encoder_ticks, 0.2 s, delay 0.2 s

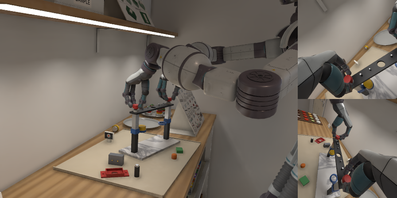R joints 91 33 -86 115 53 -67 51, 617 77 1067, -1 1 -100, 81 59 0, 22, tips 21 36 152, 33 78 154, 9 80 154. L joints 61 60 -46 106 61 -67 18, 707 322 1065, 0 2 -100, -94 34 1, 23, tips 22 -37 153, 34 -81 154, 9 -80 154. Torso joints 545. Base. Camera 303 1468 1327, 28 -94 -19, -95 -30 5
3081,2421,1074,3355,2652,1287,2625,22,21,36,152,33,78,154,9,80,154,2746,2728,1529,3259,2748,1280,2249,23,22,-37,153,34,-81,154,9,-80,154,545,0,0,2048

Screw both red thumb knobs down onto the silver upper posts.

3066,2334,1080,3359,2528,982,3043,7,22,44,150,33,73,152,9,76,152,2781,2693,1536,3120,3059,1246,1687,8,21,-46,151,33,-77,153,9,-76,153,544,0,0,2048
